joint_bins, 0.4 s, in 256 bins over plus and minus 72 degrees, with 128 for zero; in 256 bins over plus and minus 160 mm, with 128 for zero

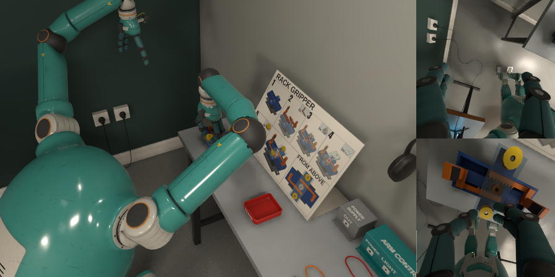R joints 148 46 -95 89 117 -84 154, 521 -11 87, -1 0 -100, 11 -99 0, 27, tips 0 -23 146, 12 22 147, -12 21 147. L joints 170 87 -103 82 -63 115 -59, 491 360 270, 0 0 -100, 0 -100 0, 126, tips 0 75 145, 12 -74 147, -12 -74 147. Torso joints 268. Base. Camera -137 -699 946, 51 53 -68, 72 -69 0

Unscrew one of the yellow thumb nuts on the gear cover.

128 128 128 128 128 128 132 44 128 132 128 128 124 128 128 124 128 128 128 128 128 128 128 128 255 128 128 128 128 128 128 128 128 128 128 128 128 128
